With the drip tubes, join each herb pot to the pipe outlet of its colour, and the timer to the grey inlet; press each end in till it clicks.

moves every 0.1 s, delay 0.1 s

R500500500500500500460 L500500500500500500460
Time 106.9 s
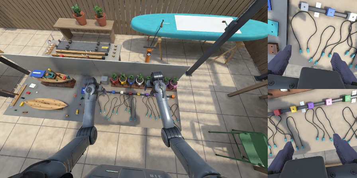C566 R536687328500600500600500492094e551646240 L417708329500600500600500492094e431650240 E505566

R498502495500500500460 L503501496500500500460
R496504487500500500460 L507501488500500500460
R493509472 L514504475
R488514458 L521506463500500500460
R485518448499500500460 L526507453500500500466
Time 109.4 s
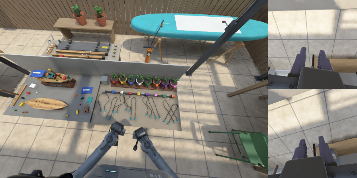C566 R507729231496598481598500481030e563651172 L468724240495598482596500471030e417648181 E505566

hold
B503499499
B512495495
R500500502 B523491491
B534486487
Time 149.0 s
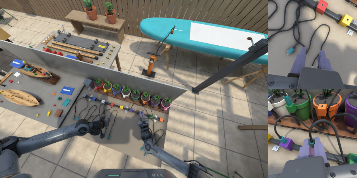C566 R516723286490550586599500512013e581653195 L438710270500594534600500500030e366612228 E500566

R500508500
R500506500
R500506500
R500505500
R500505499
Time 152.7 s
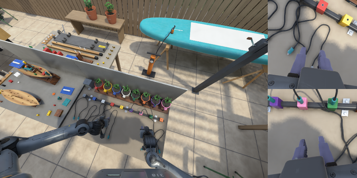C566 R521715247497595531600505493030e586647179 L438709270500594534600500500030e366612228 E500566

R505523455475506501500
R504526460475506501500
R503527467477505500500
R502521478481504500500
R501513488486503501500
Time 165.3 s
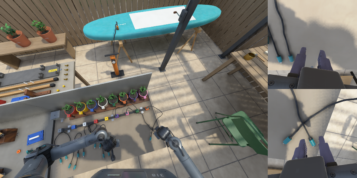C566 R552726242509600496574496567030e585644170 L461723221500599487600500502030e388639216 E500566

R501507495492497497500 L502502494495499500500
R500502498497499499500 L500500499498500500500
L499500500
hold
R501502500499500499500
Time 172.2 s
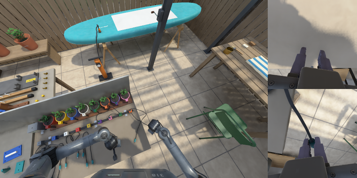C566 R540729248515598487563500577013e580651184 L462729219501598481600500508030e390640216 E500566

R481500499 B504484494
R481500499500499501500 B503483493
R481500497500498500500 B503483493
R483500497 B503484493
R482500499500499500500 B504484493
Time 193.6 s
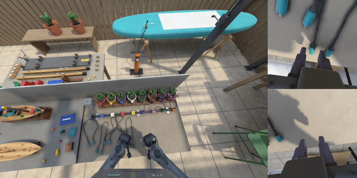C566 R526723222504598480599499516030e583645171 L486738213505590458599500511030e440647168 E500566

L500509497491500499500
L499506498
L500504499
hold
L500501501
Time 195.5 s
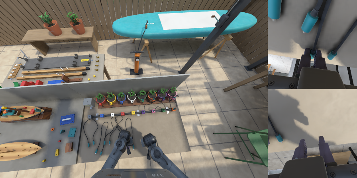C566 R524723222504598480599499516030e583646172 L484736212506587452599500511013e443647168 E500566

R456503495501501501500 L458481501512500502500
R448506494 L449485501514500502500
R451509493 L451491501515500502500
R463512495 L463495502514500502500
R476512497 L475498503512500501500
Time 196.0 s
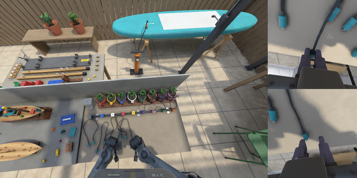C566 R500727219503598481599500515030e572652184 L460729213503597475599500511013e425636153 E500566

R489508498 L488500502507500500500
L497500500
hold
L500500500
R500501500
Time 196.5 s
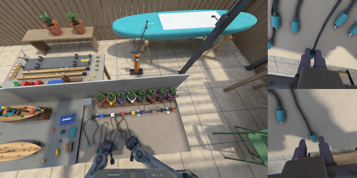C566 R497729218503598481599500515030e569653184 L457729213503598481599499511013e423634150 E500566

R501505497495498499500
R502511493490495498500
R501515491488494497500
R501517492487494497500
R502516494486493497500
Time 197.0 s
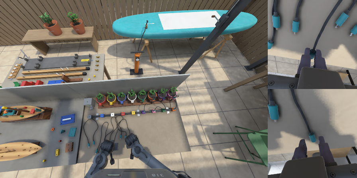C566 R498736215509593465597499523030e559653183 L457729213503598481599500511013e423634150 E500566

R502513495487493497500
R501508498491496498500
R500505499495498499500
R501504499
R500503500
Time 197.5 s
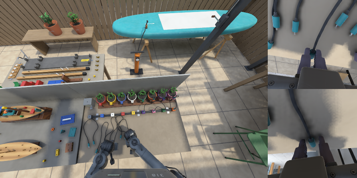C566 R498740214515586452595500530030e551653186 L457729213503598481599499511013e423634150 E500566

hold
hold
R500500501500500500470
hold
hold
hold
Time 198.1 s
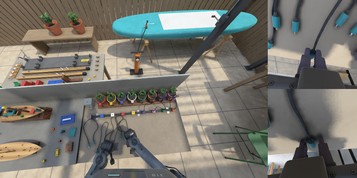C566 R498740214515586452595500530015e551653187 L457729213503598481599499511013e423634150 E500566

hold
hold
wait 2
R500491508506500501500 L499492506505500501500
R499479518512501503500 L498484513510500502500
R498469534518502504500 L495478525515500502500
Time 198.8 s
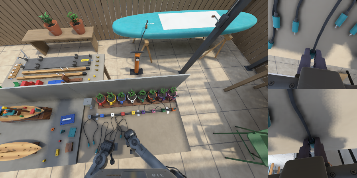C566 R498738216514589458595499530013e556653186 L457727215502599486599500511013e414633152 E500566

R498463548523502505500 L495475537519500501500
R498463557526503505500 L494476545520501501500
R498465560526503506500 L493481546520501502500
R498468563526503506500 L491486547521500502500
R498471564526503506500 L490489549521500502500e487506533
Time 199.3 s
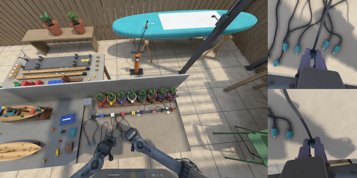C566 R497718244503600501597497524013e576654205 L454715237498598522599499510013e388634175 E500566

R498473565526502505500 L491492549521500503500e497508523
R498474567526502505500 L491495550521500503500e503508516
R498477568526503506500 L491499550521500502500
R498480567526503506500 L492503549521500502500
R498484565526502506500 L493508545521500502500
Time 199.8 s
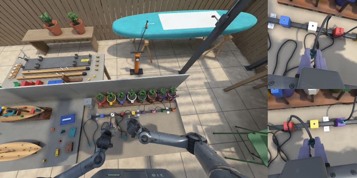C566 R496704281495587549598497517013e585643243 L448712264494581558599500510013e389638184 E500566

R499489563526502505500e487474549 L493512540521500502500
R499497552525503505500e476482535 L494514531521500502500
R499502540524503505500e470490523 L496514521519500502500
R500504526518502504500e476498510 L498512511514500501500
R500505513510501502500e485502501 L499508505508501501500
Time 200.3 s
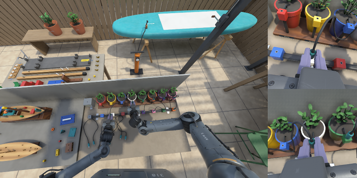C566 R495701309491555583599500512013e574635260 L445719282492554584600500510013e398644188 E500566

R499504504 L500504502
R499502501501500500500
hold
hold
R499506499 L499506500
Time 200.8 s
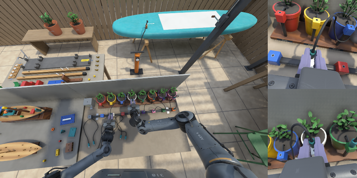C566 R495703312490550586599500511013e572635260 L445721283492550586600500509013e399645189 E500566

R499511499 L499512500
R499511499 L500512500
R499509499500499500500 L500509499500499500500
R499507500 L500507500
R500506500 L500506500
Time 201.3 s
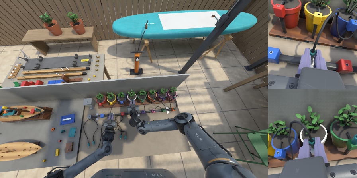C566 R495708311490550586599500512013e571638257 L445726283491550586600500510013e402647189 E500566

R500505500 L500505501
R500505499 L499505500
R501508497498500499500 L500507497499500500500
R502511495 L500510495497500500500
R502513493497500499500 L500513493
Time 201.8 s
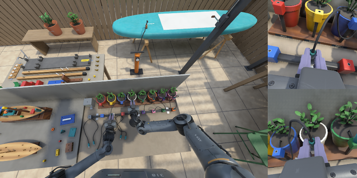C566 R495710311490550586599500511013e570639256 L445728283491549587599500510013e404647189 E500566

R502516491496500499500 L500515491496501500500
R503518489495500499500 L501518489494501500500
R503519487494499499500e504503497 L501517488494500500500
R503519488494499498500 L501517489
R502515491496499498500 L500516491495500500500
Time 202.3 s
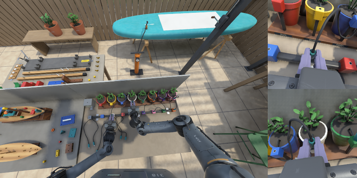C566 R495712311490549586599501511014e569639255 L445729282491548587599500510013e405648188 E500566

R501508495497499499500 L500509495496501500500e495501506
R500501499498499499500 L500503499496501500500
R500500500499500499500 L500502499497501500500
R500499500499500500500 L500501500
hold
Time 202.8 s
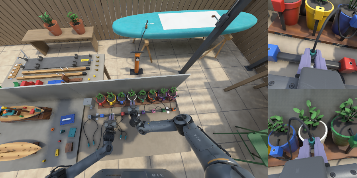C566 R495711311490549586599500511013e570639256 L445728283491549587600500510013e403647190 E500566

L500501499499500500500
R500500500500500500517 L499501499499500500517
hold
hold
hold
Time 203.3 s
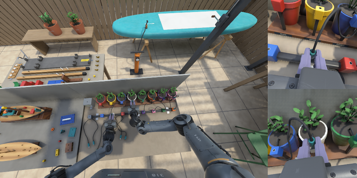C566 R495711311490550586599500512030e570639256 L445729283492550586600500510017e403647190 E500566

L500501500
R500500500
R500499499 L501499500
R501493493498500499500 L501493494498500500500
R504486484494500499500 L502486488494501500500
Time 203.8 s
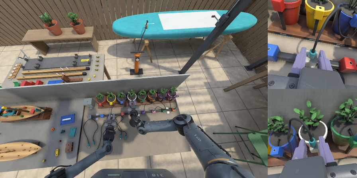C566 R495710310490551585599500512030e571638256 L445728282491551585600500510030e402647190 E500566

R510480471487500498500e528489506 L507478481487502500500
R516479460480499497500e540489500 L514471476480503500500
R522488453477499496500e547498482 L524471475477503500500
R526500449476499497500e547510459 L531477475476503500500
R526508451478499497500 L534487474478503500500
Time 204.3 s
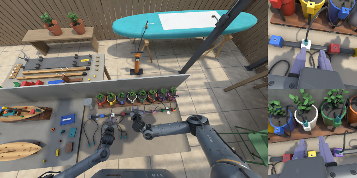C566 R504702288492578562599500513030e592637249 L455714269495578562600503504030e395642186 E500566

R524511456480499497500 L533495475480503500500
R521513459481499497500 L531501476481503500500
R520515460482499497500 L530506475481503500500
R520516461482500497500 L529510474481502500500
R520518460481500498500 L528514474481502500500
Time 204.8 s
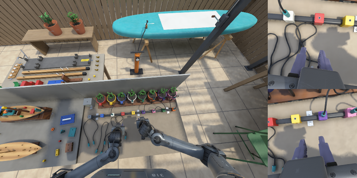C566 R516709265496595529599499515030e598647208 L472715255498595530600503497030e409649188 E500566

R522521457480499497500 L528518473480503501500
R522524457479499496500 L526522473478503501500
R521526461478500496500 L523526476477503500500
R515523468480500497500 L516524480479503500500
R509516478484500497500 L509517486483502500500
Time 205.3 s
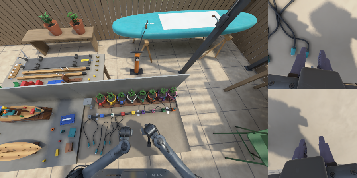C566 R527722243501600490599500517030e576649176 L485727241498599490600501491030e429654188 E500566

R504509490490500498500 L504509495490501500500
R502503498496500499500
hold
hold
hold
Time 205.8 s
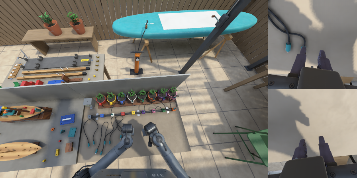C566 R528724240503598481598500517030e571649175 L486729240498598481599500490030e434654188 E500566

hold
B500501498
B498510490
B496526476
B494540463
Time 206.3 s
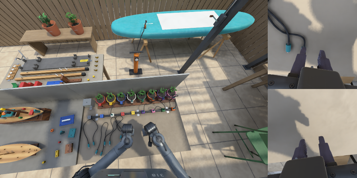C566 R529724241504598481598500517030e571649175 L487729240498598481599500490030e433654188 E500566

B494546457
B494544460
B495533469
R502500501 B497517484
hold
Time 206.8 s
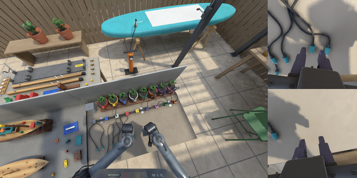C566 R527724240503598481598500517030e572649175 L485729240497598481599501490030e434654188 E500566

hold
hold
hold
hold
hold
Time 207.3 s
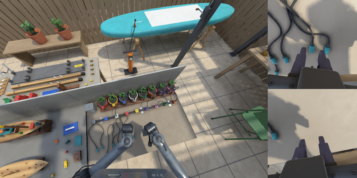C566 R528724240503598481598500517030e571649175 L486729240498598481599500490030e434654188 E500566

L500508496493499501500
L498517491486498501500
L500520490482497501500
L500520491482497501500
L499515495486498501500
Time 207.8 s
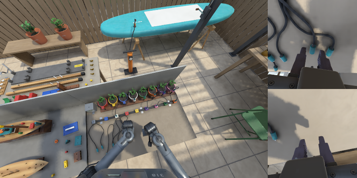C566 R528724240503598481598500517030e571649175 L486737236497591458600500494030e445654192 E500566

L500509497491499501500
L500505498
L500503499499500500500
L500502500
hold
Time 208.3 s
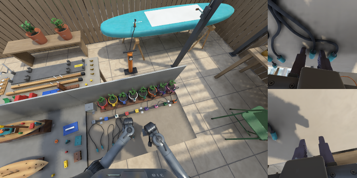C566 R528724240503598481598500517030e571649175 L486740235497586450600500494030e449654195 E500566

hold
L500501501501500500470
hold
hold
hold
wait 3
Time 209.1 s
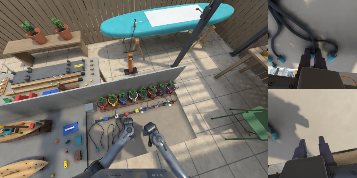C566 R528724240503598481598500517030e571649175 L486740235497587450600500494013e449654195 E500566

hold
R496500500 L495491501
R488500500 L487481501502500500500
R470501499 L470478502507500500500
R453502498 L456481503512500499500
R445505499500501500500 L448486504514500499500
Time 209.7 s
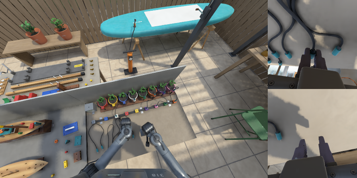C566 R519724240503598481598500517030e569652181 L477733236498590457600500494013e435654188 E500566

R447507499 L448490505514500500500
R460509499 L461495505514500500500
R474510499 L474498503512500500500
R488507500 L488500501507500500500
hold
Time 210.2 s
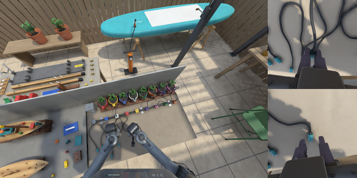C566 R497729239504598481599499516030e561655192 L456729238499598480600500495013e430648172 E500566

hold
hold
L500500500
hold
R501504497496500499500
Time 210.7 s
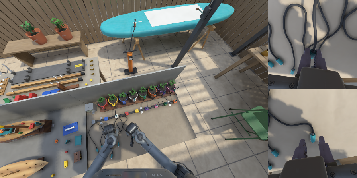C566 R497729240503598481599500516030e561655191 L455729238499598481600500495013e429648172 E500566

R502512492490499498500
R501519489485498497500
R501521490482498497500
R501518493484499497500
R500512495489499498500
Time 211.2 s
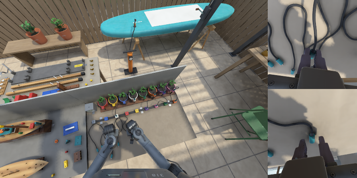C566 R497737235508591458598500519030e547654195 L455729238499598481600500495013e429648172 E500566

R500507497494499499500
R501504499
R501502500499500500500
hold
hold
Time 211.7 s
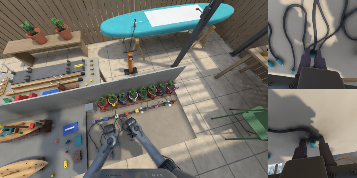C566 R498740234510586451598500520030e544654198 L455729238499598481600500495013e429648172 E500566

R500500501501500500470
hold
hold
hold
hold
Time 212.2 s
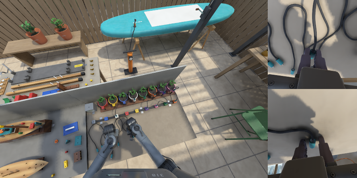C566 R498740235510587451598500520017e544654198 L455729238499598481600500495013e429648172 E500566

hold
hold
hold
R500494504505500501500 L500492504505500500500
R501487509511500502500 L499483510510499500500
R503479516518500504500 L498475519515498501500
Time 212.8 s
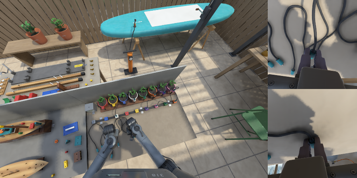C566 R498738236509590456598500520013e548654195 L455727240499599486600501495013e427647170 E500566

R504474525523499506500 L498469530519497501500
R504473532525499506500 L498468537520497501500e486498500
R504475536526499506500 L497470539521497501500e495499500
R506477539526499506500 L497473542521498501500e502499497
R506479540526499507500 L496476543521498501500e506500496
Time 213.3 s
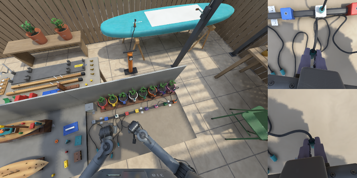C566 R500725252499600500598501521013e573654198 L454711258497598522600503501013e421646169 E500566

R505482541526499507500 L496478545522497501500e507500497
R506485542526499506500 L497480546522497501500
R507489543525499506500 L496483547522497501500
R508493543525499506500 L495487548521498501500
R507499539526499506500 L496493546521498500500
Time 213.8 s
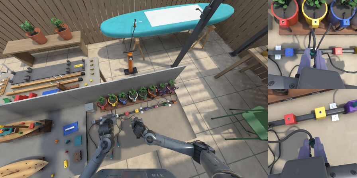C566 R503716275487587547597501524013e594646228 L452700283493581558600503507013e424648171 E500566

R507504537526499506500 L496499543522497500500
R505508530526499506500 L496505534521497501500
R503510520524499505500 L497509524519498501500
R500508510518500504500 L498509514514499501500
R499506504510500503500e487506497 L499507507508499500500
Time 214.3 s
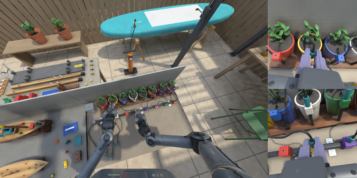C566 R506719291478555581597500526013e588647231 L450701302489554583599501512013e424650177 E500566

R500504501504500501500 L500504503
R500501501 L501502501501500500500
hold
hold
R500500500
